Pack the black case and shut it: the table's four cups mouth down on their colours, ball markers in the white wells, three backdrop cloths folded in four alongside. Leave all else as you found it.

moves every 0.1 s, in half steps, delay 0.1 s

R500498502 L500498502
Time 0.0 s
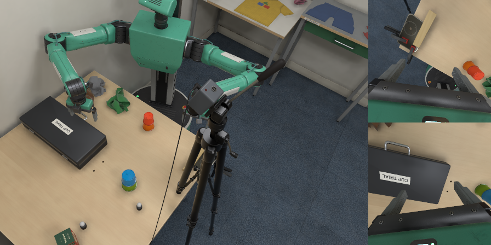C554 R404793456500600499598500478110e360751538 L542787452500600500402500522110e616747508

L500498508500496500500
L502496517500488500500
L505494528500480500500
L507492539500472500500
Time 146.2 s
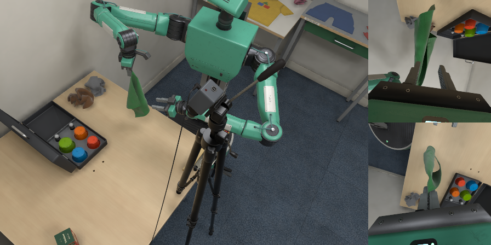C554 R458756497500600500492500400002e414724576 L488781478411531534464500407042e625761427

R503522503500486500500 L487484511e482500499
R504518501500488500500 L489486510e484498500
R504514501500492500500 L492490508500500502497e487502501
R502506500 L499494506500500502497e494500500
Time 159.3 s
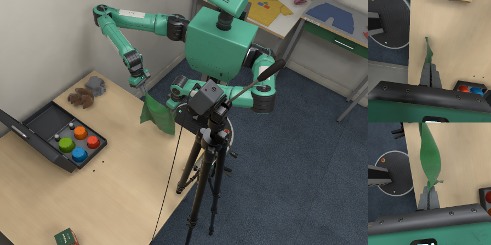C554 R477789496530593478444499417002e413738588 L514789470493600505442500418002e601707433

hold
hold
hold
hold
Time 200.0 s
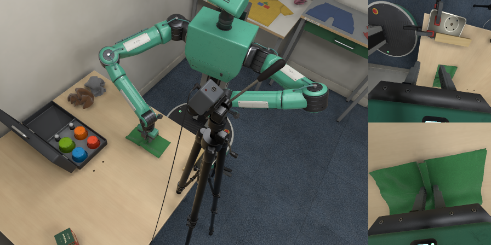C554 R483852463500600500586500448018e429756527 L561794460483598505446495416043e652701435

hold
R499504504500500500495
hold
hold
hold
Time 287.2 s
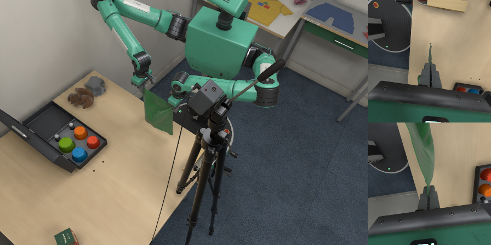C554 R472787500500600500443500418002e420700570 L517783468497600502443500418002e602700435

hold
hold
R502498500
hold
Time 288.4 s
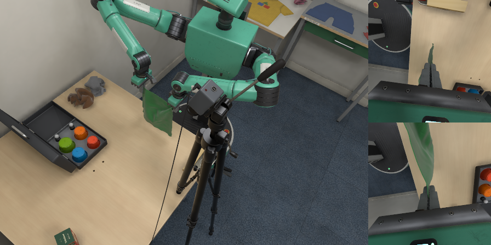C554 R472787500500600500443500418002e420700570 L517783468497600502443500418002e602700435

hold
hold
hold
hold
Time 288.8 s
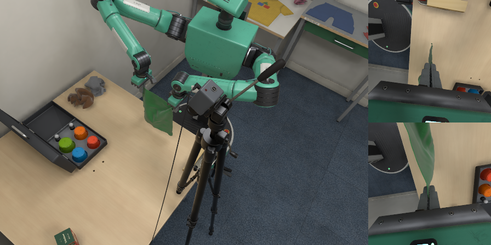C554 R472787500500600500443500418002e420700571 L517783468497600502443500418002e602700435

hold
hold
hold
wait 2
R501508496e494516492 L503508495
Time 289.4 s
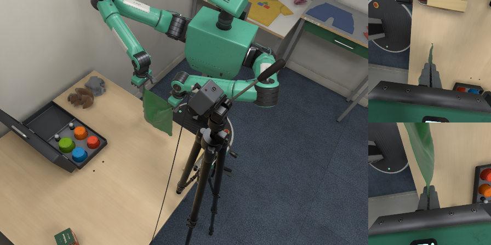C554 R472787500500600500443500418002e420700571 L517783468497600502443500418002e602700435

R496520491e489534487 L503520486
R488532481e486544482 L496530476
R480534472e489544477 L487534470
R477534467e489544477 L482534467
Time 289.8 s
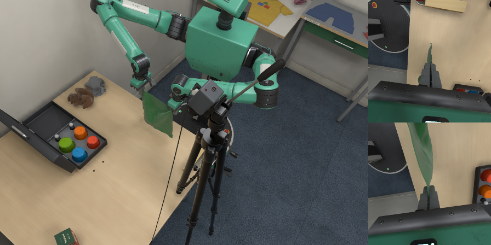C554 R470792497500600500443500418002e418708567 L516787465497600502443500418002e601704434

R478532466e489548479 L478534464
R478532466e491546479 L478532466
R478530466e496538476 L478530466
R476530463e499528473 L476530463
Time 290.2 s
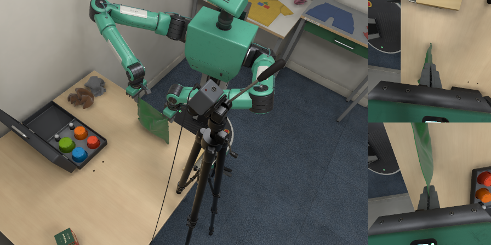C554 R464799489500600500443500418002e416717563 L511795457498600502443501418002e597710433

R477528461 L477530461498500501500
R476528463 L476530463
R476528463 L476528463
R476528463 L476528463
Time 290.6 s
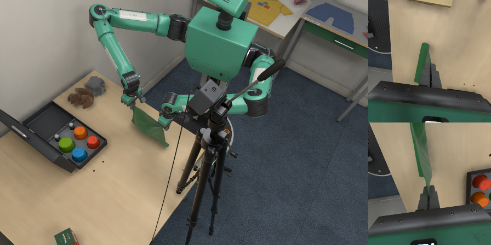C554 R459806481500600500443500418002e416720558 L506801449497600502443500418002e593716433

R474526463 L476528463
R474526463 L476528463
R475526461 L475526461
R477526461e510508461 L475524461
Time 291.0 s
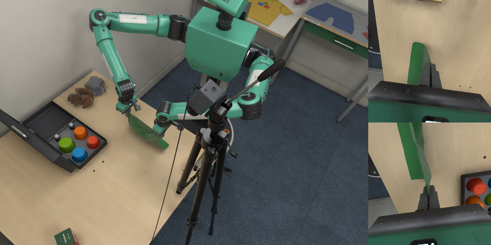C554 R453812473500600500443500418002e417723552 L500807441497600502443500418002e589722433

R477524461 L475524461
R475522461 L477524461
R472524462 L475524461
R473524460 L474524463
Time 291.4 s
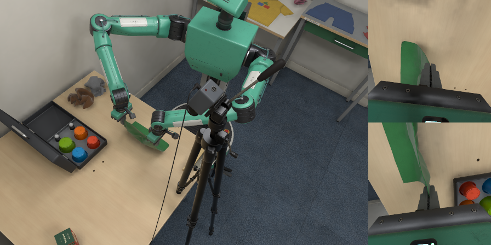C554 R447817465500600500443500418002e419725545 L494813433497600502443500418002e584729434

R475524461 L475524461
R477522461 L475524461
R476522463 L475524461
R479520468 L479520468
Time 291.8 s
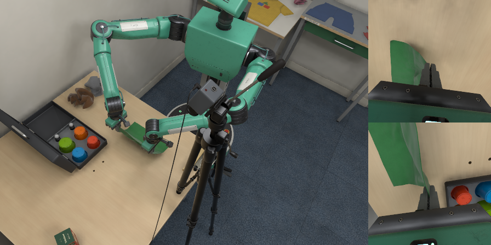C554 R442823456500600500443500418002e421730538 L488818424497600502443500418002e577736437

R484514475 L485514476
L493504488
R500498498
hold
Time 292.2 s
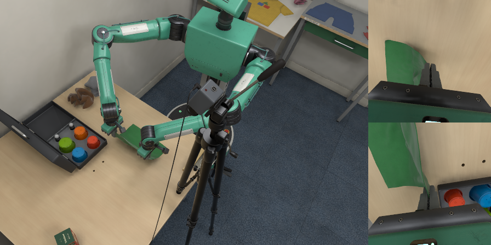C554 R439826452500600500443500418002e422731536 L485821420497600502443500418002e574739439

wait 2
R502498500
hold
R502502500 L504504501
R500512502 L504514501
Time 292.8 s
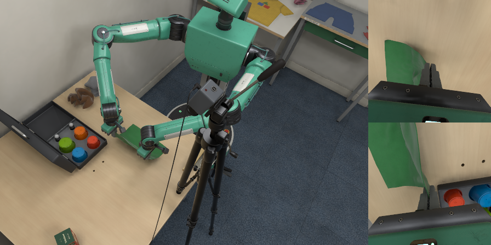C554 R438826452500600500443500418002e422732536 L485821420497600502443500418002e574739439

R500522502 L504528499
R500532502 L502536499
R502532507500500502500 L504538499
R505526512495500505500e500508498 L507538504
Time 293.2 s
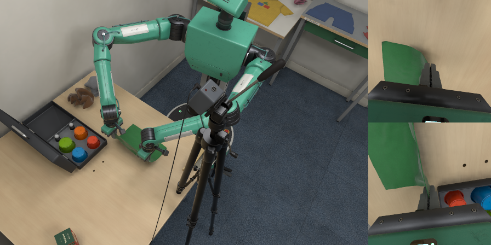C554 R438831452500600500443500418002e423735535 L485828419497600502443500418002e573744440

R514514520492500506500e495498511 L512530509497502503500
R520506528488500507500e491496520 L516522517493502504500
R523502531488500507500e490492522 L519514523488500507500e522486487
R523502533488500507500e489500526 L521508530487500509500e524474485
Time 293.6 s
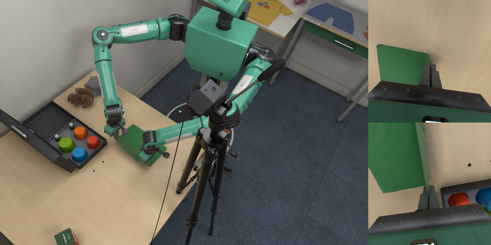C554 R441835457495600494443492418002e421733539 L487834422495600499443496418002e576743438

R523502533487500509500e485518533 L525504531487500509500
R521506532487500509500e488522532 L527504533487500509500
R521506530485500511500 L527504533485500511500
R522508528485500511500 L527508533485500511500
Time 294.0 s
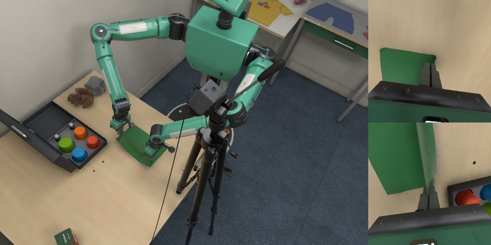C554 R445836463489598485444481420002e418736546 L492836428488599489443484419002e582736435

R522506528485500511500 L525506531483500510500
R521510530485500511500 L525512533483500510500
R521510530483500512500 L525512533483500512500e507492498
R520512528483500512500 L525514531483500512500e516516492
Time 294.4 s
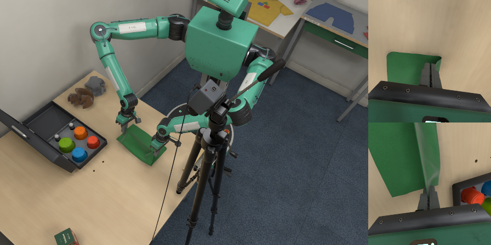C554 R449838469482595474446468422002e416738551 L496838435480595477445469422002e583732434

R520514528485500511500 L523514531485500511500e519528490
R522514526487498509500 L523518531487500511500e507524496
R520518528490500508500 L524520529487500509500e500522498
R518520527490500508500 L521520530488500507500
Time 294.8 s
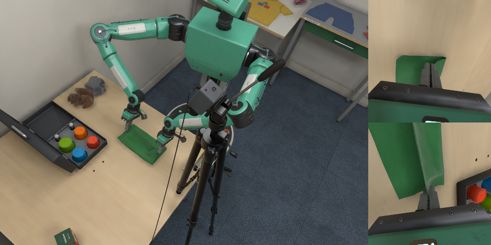C554 R453841474475590464449456426002e416743554 L501842441472590467448457426002e586736433

R520522526488500507500 L522524528488500507500
R518522525488500507500e499544518 L524526529488500507500
R517518521490500506500e501546519 L521522524490500506500
R514514518493500504500 L516516518493500504500
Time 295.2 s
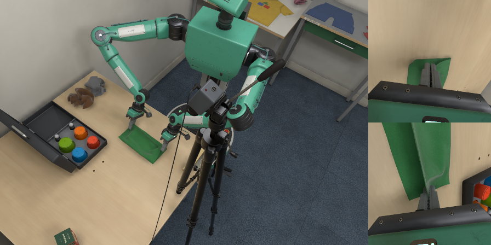C554 R456847479470586458451448430002e416751557 L505847447467586460451448430002e586742433

R509506513495500503500 L512508511495500503500
R505502505 L507504506
L504500501
hold
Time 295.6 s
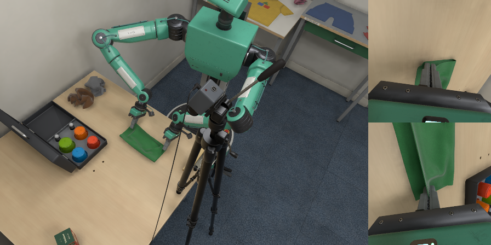C554 R458848481469584455452446431002e416753558 L506849449466584458452446431002e586744433

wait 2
R501498502
R500498502
hold
R500498502
hold
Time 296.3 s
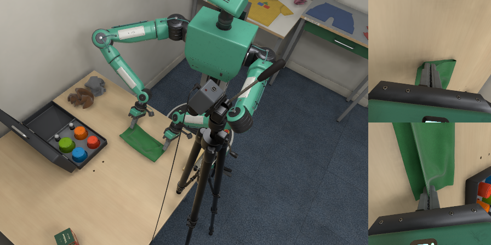C554 R457848481469584455452446431002e416753558 L506849449466584458452446431002e586744433

hold
R502498500500500502514 L502498500500500500514
hold
hold
hold
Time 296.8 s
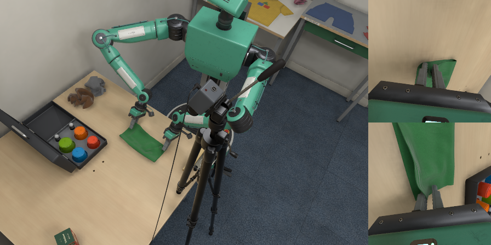C554 R457848481468584455452445431016e416753558 L506849448466584458451446431016e587744433

hold
hold
R506496508 L505498505
R511496513 L510496511500498502500
R514494520 L515496516
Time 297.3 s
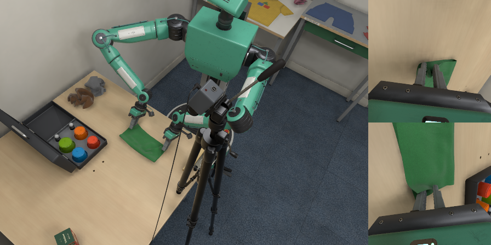C554 R458848482468584455452445431016e416753559 L507849449466584458452446431016e587744433

R516494525500498498500 L516494518
R518492527 L517492521e498496501
R519488530502500499500 L519490523502500499500e498488500
R519482532505500497500e495488511 L521488524505500497500
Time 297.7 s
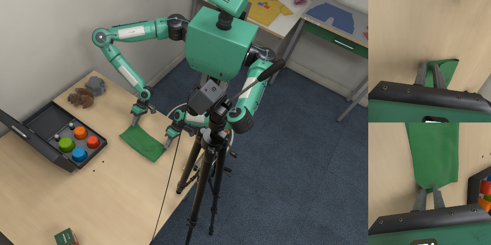C554 R461847487470584455452446431016e415753562 L510847453466584457452445431016e587743433

R517478529509498496505 L523484522505500495500
R512472519513490497500 L524470520508500494500
R507472512517482498506 L527460517513500491500
R503470505519478499500e495474513 L528444513517500490500
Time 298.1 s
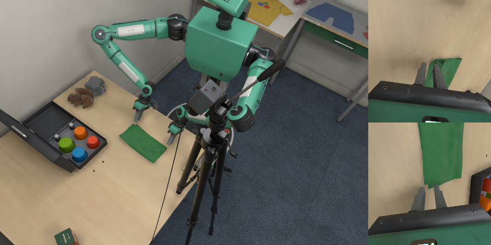C554 R464843492474588460454452425027e414748564 L514843457469587462450451428016e590738431

R501468502520476501505e497484514 L529434509517500488500
R500466500520474501500e499480506 L532430506520500486500
R500466500519474499503e498466500 L529432507520500486500
R500470500516480500500e500472494 L526444504515500489500
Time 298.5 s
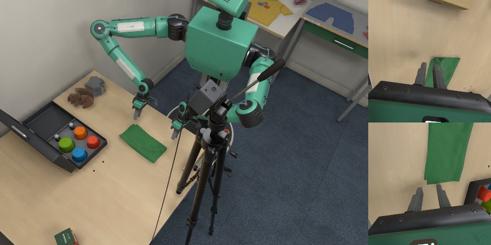C554 R463836492480593469469464412035e414743566 L520830459477594474447465423016e597724430

R500476500512484501500e500478494 L517456504512500493500
L512478503
hold
L502498500
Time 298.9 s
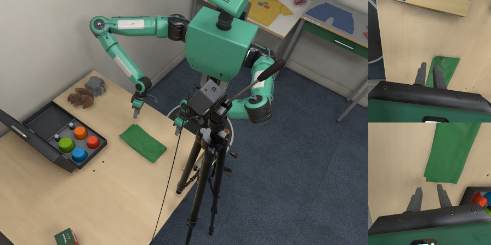C554 R463833492483595474477470407035e414740566 L523823460482596480445473421016e600719430

hold
hold
hold
R499496496504492499503 L504496501
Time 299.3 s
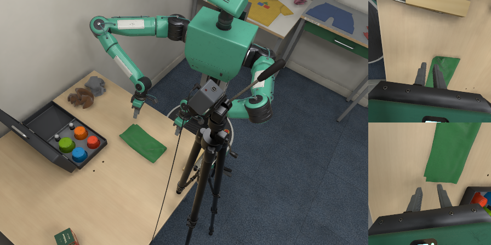C554 R463833492483595474477470407035e414740566 L523823460482596480445473421016e600719430

R496494491506484500506 L506494500500500498500
R495494486510478500500 L507492498502500499500
R494494484512472501510 L507490498502500499500
R492492482513468499500 L509488498
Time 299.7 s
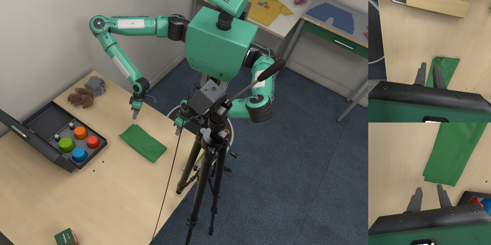C554 R462832490486597478492477403044e414738564 L524822459483597481445475420016e601718429

R492492484513468499505 L509488498502500499500
R492492484513468499500 L509490498
R492492484513468499504 L509490498502500499500
R490494481513470499500 L509490498
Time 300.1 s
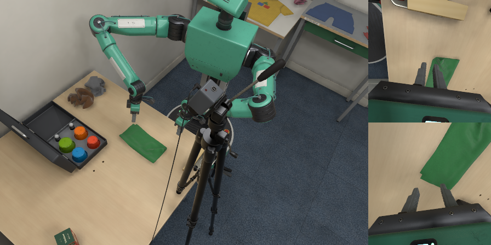C554 R459831486492598485515486402053e414735561 L525820459484597483445477420016e603717429

R492496484513468499500e508484467 L509488498502500499500
R494498484512468501500 L509488496
R494500484510468500504 L509488496502500499500
R493502486508468500500 L511490499
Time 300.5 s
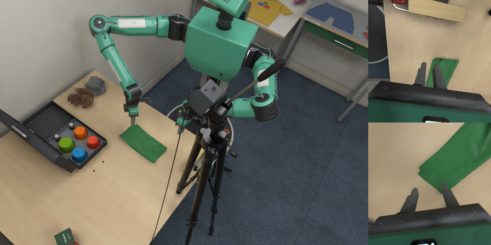C554 R458831482494599492537494407057e416732555 L527818458485598484444479420016e605715429

R493504486507466498500 L509490498502500499500
R495504486507466498500 L509488498
R497506487505466497503 L509488498502500499500
R497508487504466499500 L509490498
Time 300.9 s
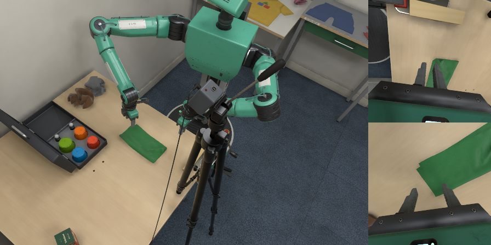C554 R456832479498600495558498419060e416732552 L528815457486598486444480420016e608714429

R497510487504466499500 L509490498502500499500
R495508486506466500500 L509488498
R495508486507468498500e509498471 L509488498
R497506489504474499500 L507490498500500498500
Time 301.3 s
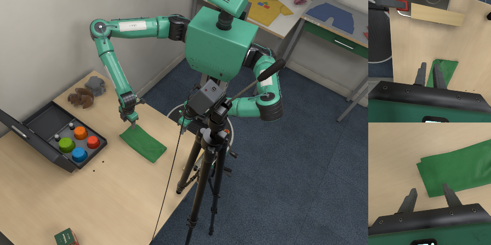C554 R455835476500600499576500435060e418733548 L530814456487598487444482419016e610713429

R498504491502480499503 L506492500
R499500498502488500500
L504498501
R502498500500500500500
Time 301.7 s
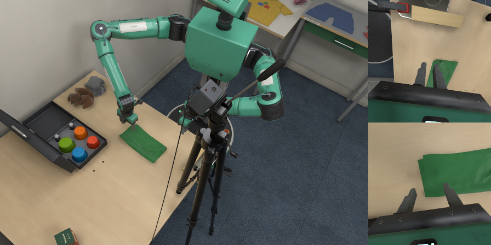C554 R454835475500600501582501443063e418732546 L530813456488598487444483419016e610712429

hold
hold
hold
R504506501
R504516501498500500500
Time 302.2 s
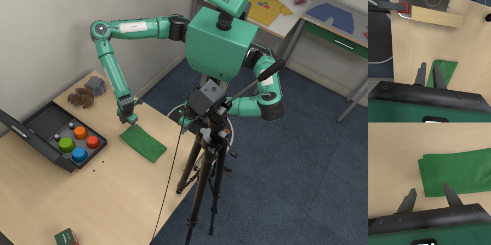C554 R454836475500600501582500443063e418733546 L530813456488598487444483419016e610712429

R504526501497500497500
R504534499
R504538499497500497500
R504536499497500497500
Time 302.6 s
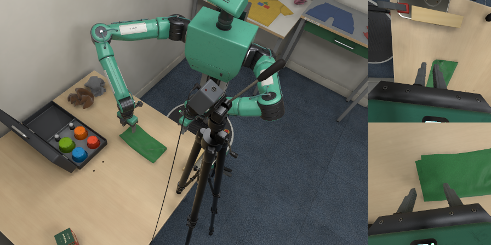C554 R455843474502600499582498443063e418737545 L530813456488598487444483419016e610712429

R504528499
R504520499498500500500e500522498
R504510499498500500500 Le498502500
Re500508502
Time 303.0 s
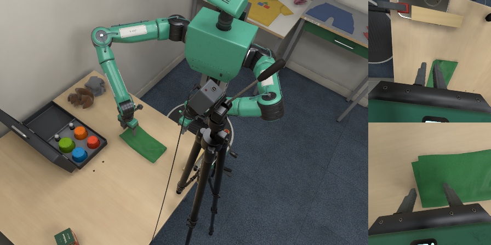C554 R455848474503600498582496443063e419741544 L530813456488598487444483419016e611713429

R502496500
R501502504
hold
R502500500
R502502500
